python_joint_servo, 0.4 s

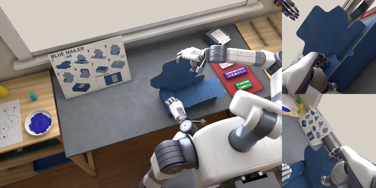R joints 78 32 -70 116 57 -75 44, 516 -7 320, 7 5 -100, 80 60 9, 58, tips 15 10 125, 21 83 126, 4 83 126, -12 83 122, -28 86 110. L joints -9 15 -49 121 -50 -69 47, 406 62 70, 42 18 -89, -91 10 -41, 60, tips 15 -9 124, 21 -84 125, 4 -84 126, -13 -83 121, -28 -87 109. Torso joints 753. Base. Camera -97 369 1349, 44 -11 -89, -24 -97 0
right.servo_j([1.353, 0.566, -1.225, 2.024, 0.996, -1.313, 0.764])
right.gripper.move(0.058)
right.move_thumb(0.015, 0.010, 0.125)
right.move_index(0.021, 0.083, 0.126)
right.move_middle(0.004, 0.083, 0.126)
right.move_ring(-0.012, 0.083, 0.122)
right.move_little(-0.028, 0.086, 0.110)
left.servo_j([-0.158, 0.255, -0.848, 2.119, -0.864, -1.204, 0.812])
left.gripper.move(0.060)
left.move_thumb(0.015, -0.009, 0.124)
left.move_index(0.021, -0.084, 0.125)
left.move_middle(0.004, -0.084, 0.126)
left.move_ring(-0.013, -0.083, 0.121)
left.move_little(-0.028, -0.087, 0.109)
torso.move(0.753)
base.move(0.000, 0.000, 0.000)

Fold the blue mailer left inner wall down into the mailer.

right.servo_j([1.378, 0.380, -1.263, 1.757, 0.952, -1.361, 0.802])
left.servo_j([-0.159, 0.251, -0.835, 2.110, -0.827, -1.210, 0.810])
left.gripper.move(0.056)
left.move_thumb(0.015, -0.012, 0.124)
left.move_index(0.021, -0.085, 0.125)
left.move_ring(-0.012, -0.081, 0.122)
